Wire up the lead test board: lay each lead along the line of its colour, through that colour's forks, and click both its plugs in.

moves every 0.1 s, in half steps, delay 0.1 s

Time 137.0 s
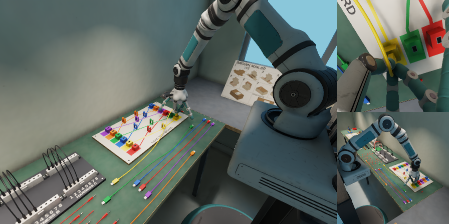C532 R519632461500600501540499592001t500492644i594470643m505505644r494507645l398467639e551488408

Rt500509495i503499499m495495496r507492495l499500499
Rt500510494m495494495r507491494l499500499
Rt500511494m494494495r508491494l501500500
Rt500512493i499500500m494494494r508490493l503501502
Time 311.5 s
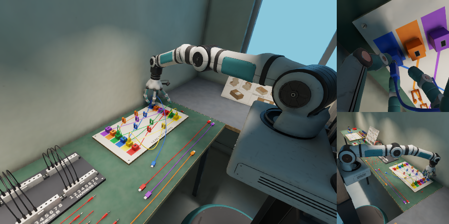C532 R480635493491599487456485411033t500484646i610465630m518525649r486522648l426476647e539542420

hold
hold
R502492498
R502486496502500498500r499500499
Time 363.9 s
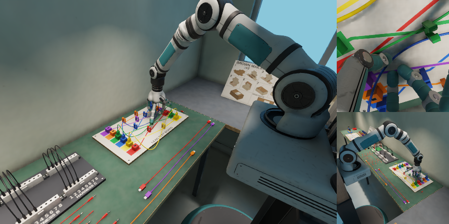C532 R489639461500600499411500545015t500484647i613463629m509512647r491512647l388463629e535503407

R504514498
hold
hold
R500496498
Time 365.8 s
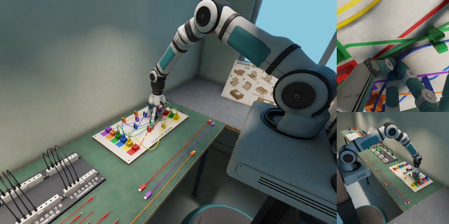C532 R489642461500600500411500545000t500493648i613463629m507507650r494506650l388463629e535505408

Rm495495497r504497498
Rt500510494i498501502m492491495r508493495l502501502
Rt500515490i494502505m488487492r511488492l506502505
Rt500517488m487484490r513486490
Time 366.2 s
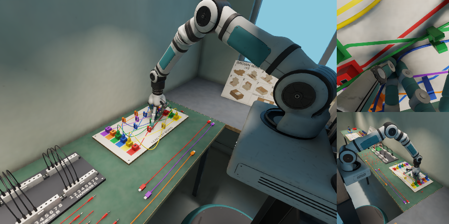C532 R489642461500600500411500545000t500495649i612464630m506506651r495504650l388464630e535505408

Ri494502505m487485490l506502505
Ri494502505l506502505
R496492502500502500500i494502505l506502505
R483478508500506500500i494502504l506502504
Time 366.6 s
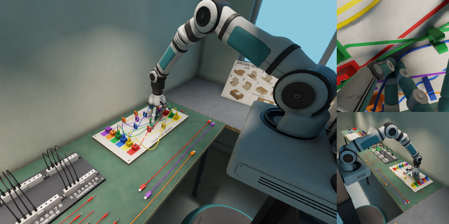C532 R489642461500600500411500545000t500494648i605466636m506504650r494503650l396466636e535505408

R474466515500510500500i494502504l506502504
R470464521500514500500i493502504l507502504
R468470521500516500500i493502504l507502504
R463476522500518500500i493502504l507502504
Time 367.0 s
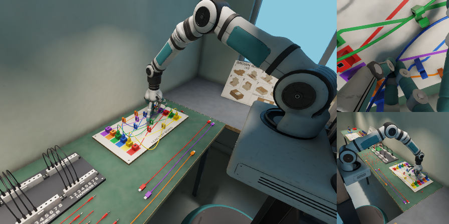C532 R483636464500600500415500553000t500494648i597468641m506504650r494503650l403469641e534505407

R463484522500518502500i494502503l506502503
R468494521500516502500i495502503
R478498514502512500500l503501501
R491498505
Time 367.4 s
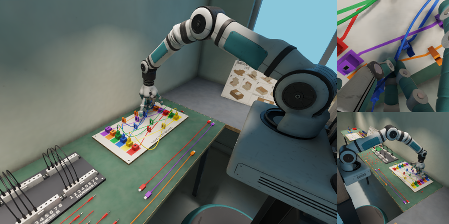C532 R475633469500600499423500563000t500494648i590471645m506504650r494503650l410471645e532510408

Ri499500500
hold
hold
hold
R502486500500502500500
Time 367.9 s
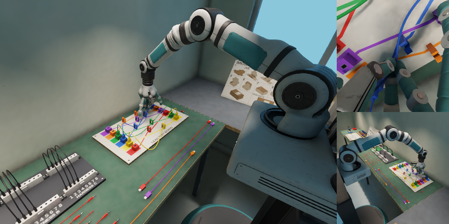C532 R475633469500600500423500564000t500494648i589471645m506504650r494503650l411471645e531511408

R502474500500506500500
R497472506500512500500
R495478510500514500500
R495488506
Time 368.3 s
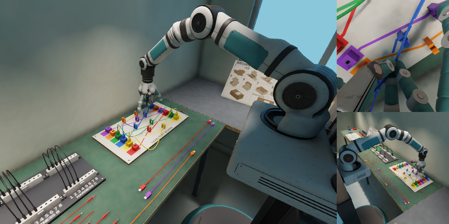C532 R474629470500600500428500569000t500494648i589471645m506504650r494503650l411471645e532509407

hold
hold
hold
R502510502500492500500
R502522504500484500500
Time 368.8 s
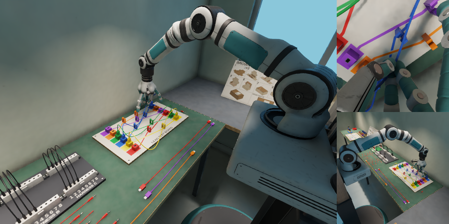C532 R474628471500600500429500570000t500494648i589471645m506504650r494503650l411471645e532510407

R502526504500482500500
R502522504500484502500
R502512502
R502504500
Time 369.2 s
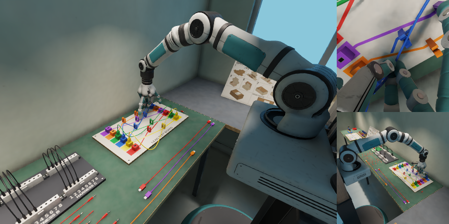C532 R473633472500600500421500561000t500494648i589471645m506504650r494503650l411471645e531514409

hold
R502498498
R502500498500498500500
R504504496504498496500
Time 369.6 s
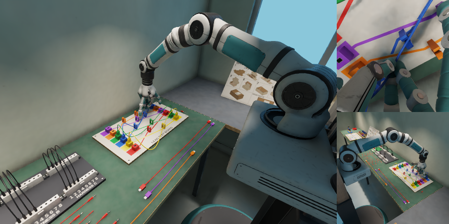C532 R474634472500600500420500560000t500494648i589471645m506504650r494503650l411471645e531515409

R505510492507498495500
R505512490507496495500
R507512491509496495500
R509510491509496493500
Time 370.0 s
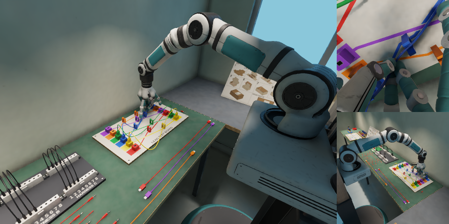C532 R474637471503600504419500558000t500494648i589471645m506504650r494503650l411471645e530514408

R509508489507498495500
R507508489507500495500
R507508489507500495500
R505504492
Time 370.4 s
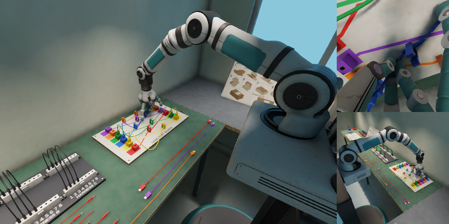C532 R476639469508599510418500558000t500494648i589471645m506504650r494503650l411471645e528513406

hold
hold
R502498500
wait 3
R504500500
hold
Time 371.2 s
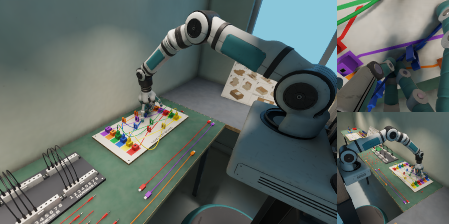C532 R476639468508599511418500557000t500494648i589471645m506504650r494503650l411471645e528513406

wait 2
Rt500514491i503499499m489488492r512489492l497499499
Rt500503495i511497494m496497496r505498496l489497494
Rt500491498i515495491m504509499r496510499l483495490
Rt500484501i517495489m506513497r494513497
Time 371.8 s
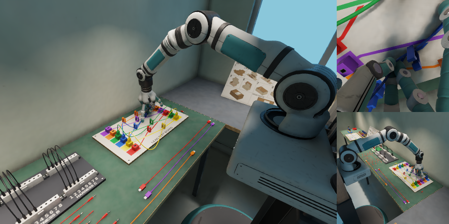C532 R477640469508599511418500557000t500493648i592470644m506504650r494503650l408470644e528513406

Rt500486499i515495489m508517498r493515499l488496491
Rt500493500m504508498r496508499l491497492
Rt500499499
Rt500501500
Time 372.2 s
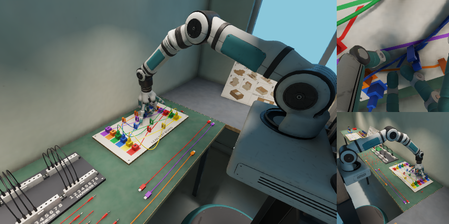C532 R477640469508599511418501557025t500479647i611464631m512517647r488516648l391465633e528513406

Rm500499500
hold
R504496500
hold
R502494502
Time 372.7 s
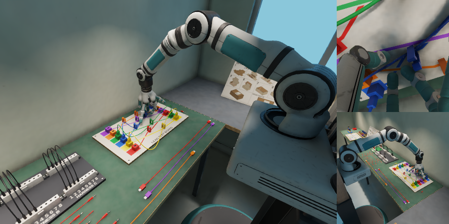C532 R477640469508599511418501557024t500480647i612464630m512516647r488516647l388464629e528513406

R502492502
R502484502498500502500
R500474502496500504500
R494464501493500505500
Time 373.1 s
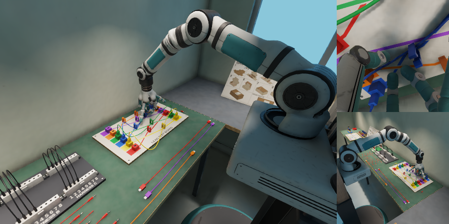C532 R477638469508599510418501557024t500480647i612464630m512516647r488516647l388464629e529512406

R488456499491500507500
R488446495489500507500
R489440493491500507500
R493440493493500505500
